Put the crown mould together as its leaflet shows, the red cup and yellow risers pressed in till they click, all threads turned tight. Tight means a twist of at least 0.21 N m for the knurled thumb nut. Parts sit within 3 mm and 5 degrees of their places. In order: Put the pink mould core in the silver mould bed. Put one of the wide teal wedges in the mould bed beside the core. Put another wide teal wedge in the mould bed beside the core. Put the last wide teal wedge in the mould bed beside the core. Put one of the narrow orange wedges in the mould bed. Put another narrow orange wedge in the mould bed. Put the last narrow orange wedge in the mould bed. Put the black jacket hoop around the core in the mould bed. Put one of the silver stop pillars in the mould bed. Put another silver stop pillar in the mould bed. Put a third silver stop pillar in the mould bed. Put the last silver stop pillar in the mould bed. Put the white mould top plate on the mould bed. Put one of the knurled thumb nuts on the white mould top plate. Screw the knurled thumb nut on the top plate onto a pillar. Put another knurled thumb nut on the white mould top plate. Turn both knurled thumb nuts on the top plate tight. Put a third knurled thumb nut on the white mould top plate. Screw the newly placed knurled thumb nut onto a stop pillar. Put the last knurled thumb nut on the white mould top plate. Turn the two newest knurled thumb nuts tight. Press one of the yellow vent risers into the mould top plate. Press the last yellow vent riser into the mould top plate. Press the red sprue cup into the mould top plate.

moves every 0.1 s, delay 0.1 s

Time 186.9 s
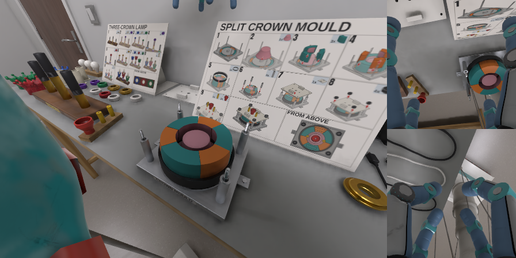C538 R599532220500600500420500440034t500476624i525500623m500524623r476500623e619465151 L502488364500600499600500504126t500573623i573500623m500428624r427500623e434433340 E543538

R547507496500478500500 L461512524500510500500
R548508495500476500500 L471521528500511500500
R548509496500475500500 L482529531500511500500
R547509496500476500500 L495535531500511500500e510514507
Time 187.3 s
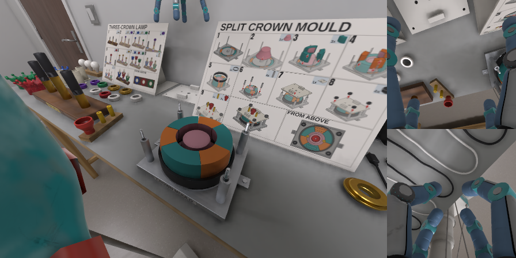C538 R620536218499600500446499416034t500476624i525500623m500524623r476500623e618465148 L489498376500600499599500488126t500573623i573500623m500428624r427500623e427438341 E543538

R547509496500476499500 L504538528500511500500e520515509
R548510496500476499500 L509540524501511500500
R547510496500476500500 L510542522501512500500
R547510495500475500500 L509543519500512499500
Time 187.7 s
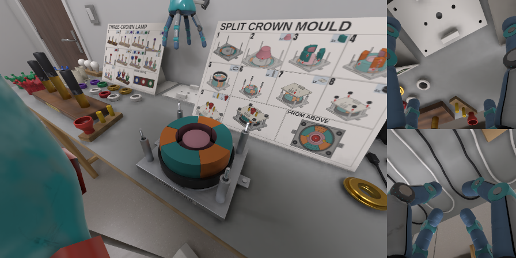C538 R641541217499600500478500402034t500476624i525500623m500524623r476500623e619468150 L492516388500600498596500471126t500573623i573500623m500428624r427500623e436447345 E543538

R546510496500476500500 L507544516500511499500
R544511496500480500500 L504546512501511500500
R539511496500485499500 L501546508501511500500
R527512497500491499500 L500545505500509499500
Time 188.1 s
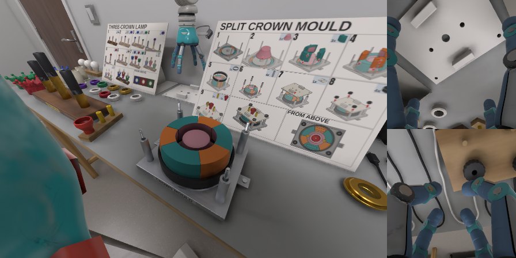C538 R660546215499600500508500400034t500476624i525500623m500524623r476500623e621474157 L494536394500600498589499455126t500573623i573500623m500428624r427500623e444459348 E543538

R515511498 L499541502500506499500
R507506498500499499500 L499531500501503500500
L499520500501501500500
L499509500
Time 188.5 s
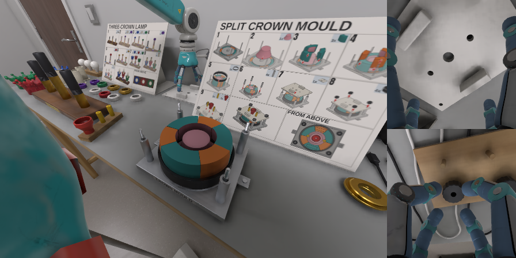C538 R665550215499600500512500401034t500476624i525500623m500524623r476500623e621476159 L494551395500600499586499449126t500573623i573500623m500428624r427500623e447468348 E543538

L499502499
hold
R499499500
L500499500
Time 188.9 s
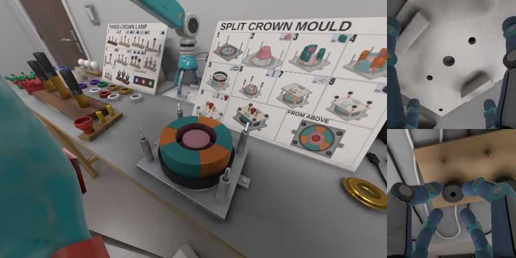C538 R665550215500600500512500401034t500476624i525500623m500524623r476500623e621476159 L494552394500600499586499449126t500573623i573500623m500428624r427500623e447469348 E543538

L499502501500501500500
L499507502
L499510501
L499510500
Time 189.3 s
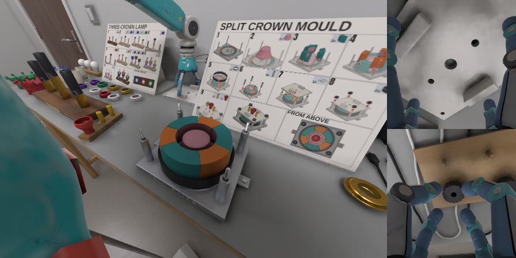C538 R665550215500600500512500401034t500476624i525500623m500524623r476500623e621476159 L494555395500600499586499449126t500573623i573500623m500428624r427500623e449472348 E543538

hold
L500500499
hold
hold
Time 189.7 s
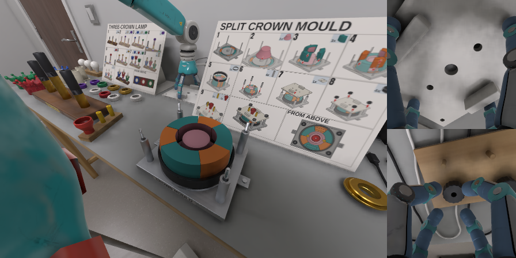C538 R665550215500600500512500401034t500476624i525500623m500524623r476500623e621476160 L494557395500600499586499449126t500573623i573500623m500428624r427500623e449473348 E543538

Li495500501r504500501
Li492500502r508500502
Li492500502
Li490500502r508500502
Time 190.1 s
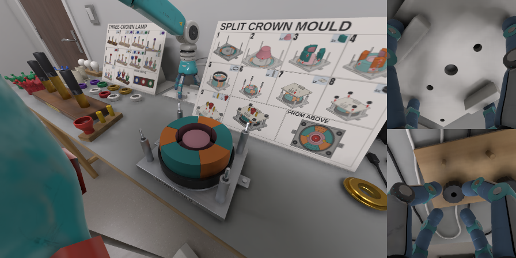C538 R665550215500600500512500401034t500476624i525500623m500524623r476500623e621476159 L494557395500600499586499449126t500573623i569500624m500428624r431500624e449473348 E543538

Li489500502r509500502
Li489500502r510500502
hold
hold
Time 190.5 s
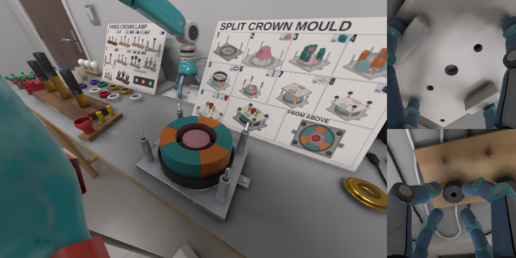C538 R665550215500600500512500401034t500476624i525500623m500524623r476500623e621476159 L494557395500600499586499449126t500573624i568500624m500428624r431500624e449473348 E543538

hold
hold
hold
hold
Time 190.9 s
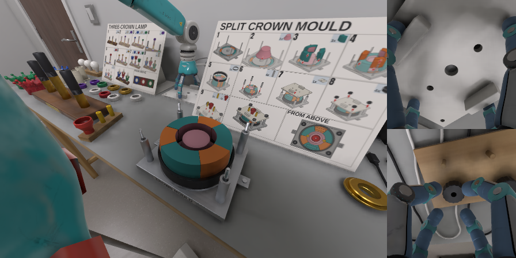C538 R665550215500600500512500401034t500476624i525500623m500524623r476500623e621476159 L494557395500600499586499449126t500573624i568500624m500428624r431500624e449473348 E543538

L499497500
hold
hold
hold
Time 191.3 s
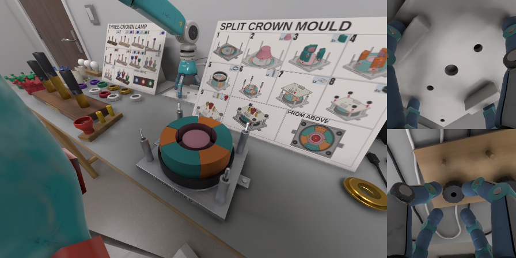C538 R665550215500600500512500401034t500476624i525500623m500524623r476500623e621476159 L494557395500600499586499449126t500573624i568500624m500428624r431500624e449473348 E543538

L498493497
L495489493
L488485486e480478501
L480483477
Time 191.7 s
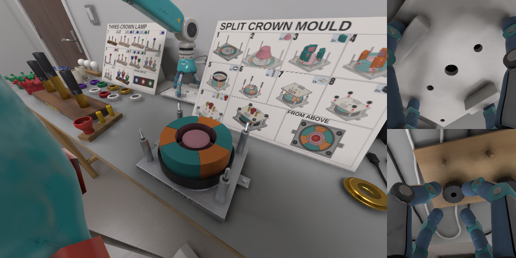C538 R665550215500600500512500401034t500476624i525500623m500524623r476500623e621476159 L491554392500600499586499449126t500573624i568500624m500428624r431500624e444468348 E543538

L474480468
L469479462
L468478459
L470479457
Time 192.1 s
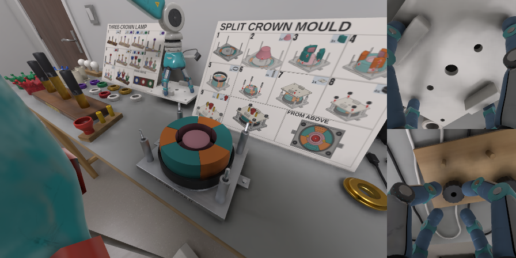C538 R665550215500600500512500401034t500476624i525500623m500524623r476500623e622476160 L479546377500600499586499449126t500573624i568500624m500428624r431500624e425456345 E543538

L473479456
L475480455
L480479453
L485478451
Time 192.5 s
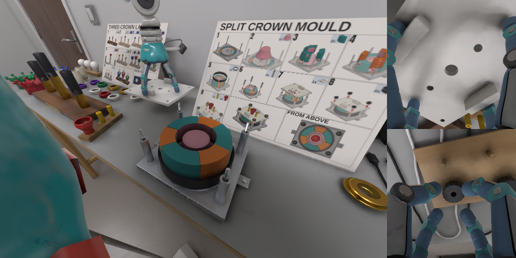C538 R665550215500600500512500401034t500476624i525500623m500524623r476500623e622476160 L468537357501600499586499449126t500573624i568500624m500428624r431500624e408449338 E543538

L492477450
L500475451
L510475453
L519475455e512490504
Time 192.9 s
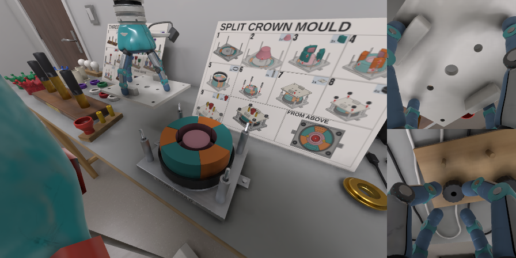C538 R665550215500600500512500401034t500476624i525500623m500524623r476500623e622476160 L468527336501600499586499449126t500573624i568500624m500428624r431500624e401446333 E543538

L528476458e526489512
L534478462e537489516
L537481464e546488517
L540484465e554487515
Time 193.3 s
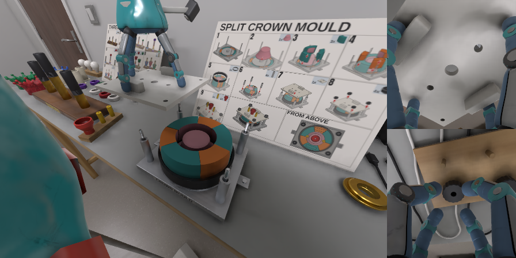C538 R665550215500600500512500401034t500476624i525500623m500524623r476500623e622476160 L482519319500600499586500449126t500573624i568500624m500428624r431500624e417440339 E543538

L541491464499499499500
L539499465
L530514469
L520526473
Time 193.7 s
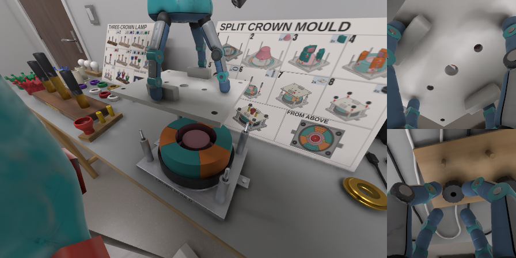C538 R665550215500600500512500401034t500476624i525500623m500524623r476500623e621476160 L498519305500600499586499449126t500573624i568500624m500428624r431500624e443439343 E543538

L509527483e534515502
L502521493
L499511498
hold
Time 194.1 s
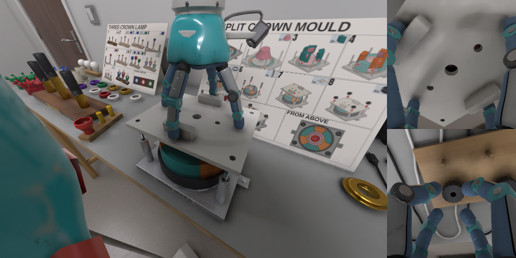C538 R665550215500600500512500401034t500476624i525500623m500524623r476500623e622476159 L501529300501600499586499449126t500573624i568500624m500428624r431500624e452444344 E543538

hold
hold
R501504499 L499501500501501501500
R502510498 L499504500
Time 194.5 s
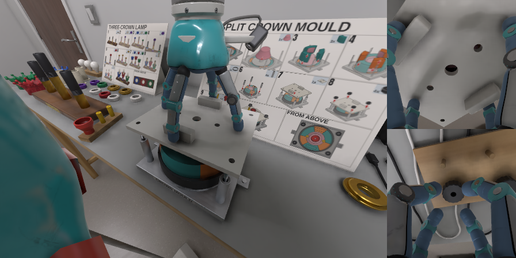C538 R665551215500600500512500401034t500476624i525500623m500524623r476500623e622477160 L501530300500600499586499449126t500573624i568500624m500428624r431500624e453445345 E543538

R501513498 L500504499500501501500
R500511499 L500503499
R500506499 L499503499
L499502499
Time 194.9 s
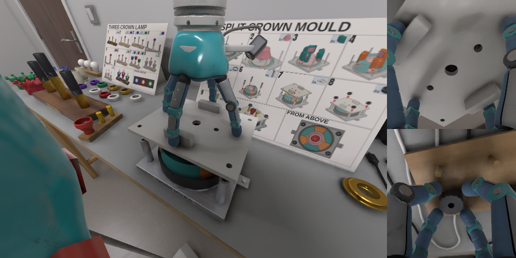C538 R665556214500600500512500401034t500476624i525500623m500524623r476500623e621479161 L501532300499600499586500448126t500573624i568500624m500428624r431500623e454446345 E543538

L499502499
L499502500
hold
hold
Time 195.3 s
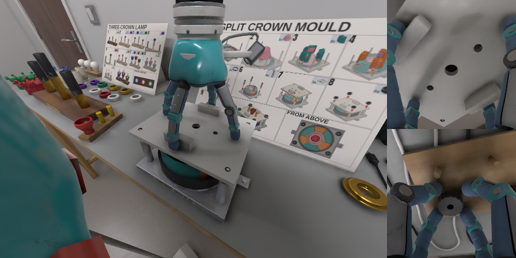C538 R665556214500600500512500401034t500476624i525500623m500524623r476500623e621479161 L500534300499600499586500448126t500573624i568500624m500428624r431500623e454448345 E543538

hold
Rt500506500i496500501m500494500r505500500 L500501499
L500504499
Rt500506500i496500500m500494500r505500500 L499506499
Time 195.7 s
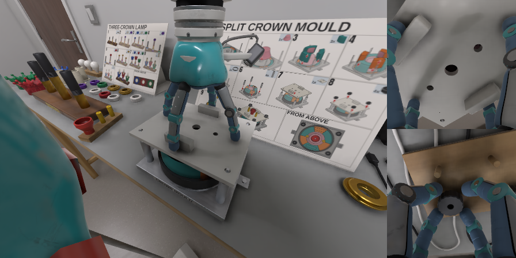C538 R665556214500600500512500401027t500480624i523500624m500521624r479500623e621479161 L501535300499600499586500448126t500573624i568500624m500428624r431500623e455448345 E543538

Rt500506500i494500500m500494500r505500500 L499505500
Rt500501499i494500499m500499499r501500499 L499504499
L500503499
R499499500t500507497i494500497m500490496r508500497
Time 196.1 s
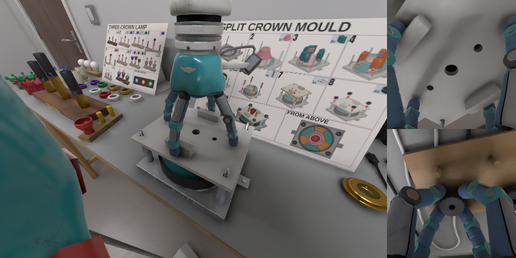C538 R666556214500600500512500401026t500481624i519500624m500520624r480500623e621479161 L501538300499600499586500448126t500573624i568500624m500428624r431500623e456451346 E543538

Rt500514494i486500493m500481491r518500492
Rt500515493i483500491m500479490r520500491
Rm500479490
R499497499t500514493i483500491m500479489 L499499499i492500502r507500502
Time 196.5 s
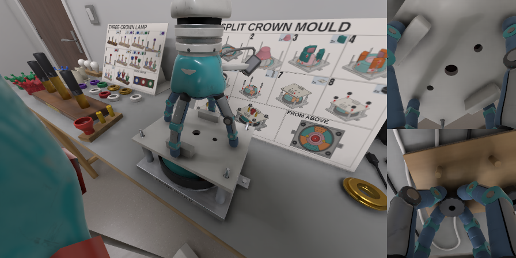C538 R665556214500600500512500401022t500483623i518500623m500519624r482500623e621479161 L501538300499600499586500448126t500573624i568500623m500428624r432500624e456451346 E543538

R497489501m500478489r519500490 Li497500501r502500501
R493480503i482500491 Lt500501500i501500500r499500500
R480476509t500515493r520500490 Lt500501500
R466475515i481500490m500477488r520500489 Lt500499500
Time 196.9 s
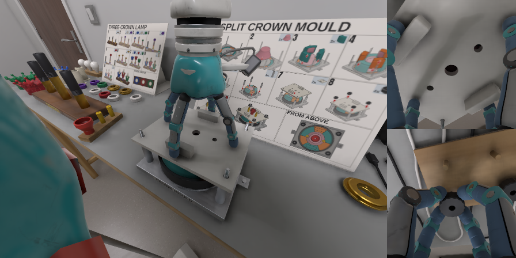C538 R661550216500600500512500401022t500483623i518500623m500519623r482500623e621476159 L500538300499600499586500448126t500574623i569500623m500428624r430500623e456451346 E543538

R458477519t500516492r521500489 Lt500499500
R455481520i480500489m499476487e500489498 L499498500
R454484521e501491503 L499491500
R454485522r522500488e502495508 L499483501
